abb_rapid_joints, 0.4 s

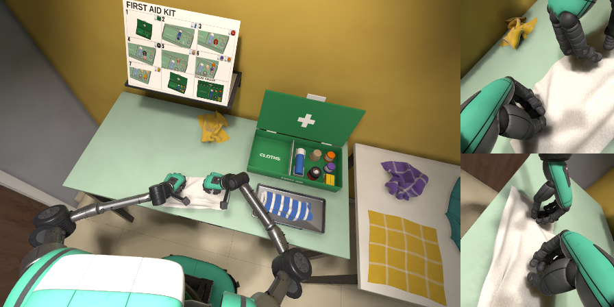R joints 54 33 -60 90 79 -63 -40, 480 -30 34, 0 0 -100, 13 99 0, 8, tips 15 35 124, 21 59 126, 4 58 126, -12 59 122, -28 61 110. L joints 43 46 -64 116 21 -71 62, 465 113 15, 1 0 -100, -100 9 -1, 1, tips 16 -40 123, 21 -55 124, 4 -56 125, -13 -53 122, -28 -55 109. Torso joints 271. Base. Camera 150 -142 1019, 48 7 -87, 24 -97 5
T_ROB_R: MoveAbsJ [53.7,33.2,-60.5,90.3,79.0,-63.4,-40.1], vmax, fine, tool0;
T_ROB_R: g_MoveTo 8.0;
T_ROB_R: Set_thumb [15.3,35.5,124.4];
T_ROB_R: Set_index [20.9,58.5,125.6];
T_ROB_R: Set_middle [3.8,58.3,125.5];
T_ROB_R: Set_ring [-12.4,58.9,121.5];
T_ROB_R: Set_little [-27.6,60.9,109.6];
T_ROB_L: MoveAbsJ [43.1,46.2,-64.4,116.0,20.5,-71.0,61.6], vmax, fine, tool0;
T_ROB_L: g_MoveTo 0.5;
T_ROB_L: Set_thumb [15.6,-40.0,123.4];
T_ROB_L: Set_index [21.0,-55.0,124.2];
T_ROB_L: Set_middle [4.0,-56.1,124.6];
T_ROB_L: Set_ring [-12.6,-52.6,121.8];
T_ROB_L: Set_little [-27.6,-55.0,108.8];
Set_torso [270.6];
Set_base [0.0,0.0,0.0];

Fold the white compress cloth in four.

T_ROB_R: MoveAbsJ [53.5,31.2,-61.1,87.1,80.2,-63.7,-45.2], vmax, fine, tool0;
T_ROB_R: g_MoveTo 7.9;
T_ROB_R: Set_thumb [15.4,35.1,124.5];
T_ROB_R: Set_index [20.9,58.8,125.0];
T_ROB_R: Set_middle [3.8,57.9,125.0];
T_ROB_R: Set_ring [-12.4,59.5,121.5];
T_ROB_R: Set_little [-27.5,61.7,109.6];
T_ROB_L: MoveAbsJ [43.0,46.1,-64.4,115.7,20.5,-70.8,61.5], vmax, fine, tool0;
T_ROB_L: g_MoveTo 2.2;
T_ROB_L: Set_thumb [15.8,-39.4,123.7];
T_ROB_L: Set_index [21.0,-56.0,125.2];
T_ROB_L: Set_middle [4.0,-56.7,125.2];
T_ROB_L: Set_ring [-12.6,-51.6,121.8];
T_ROB_L: Set_little [-27.7,-53.2,108.8];
Set_base [-0.2,0.0,0.0];
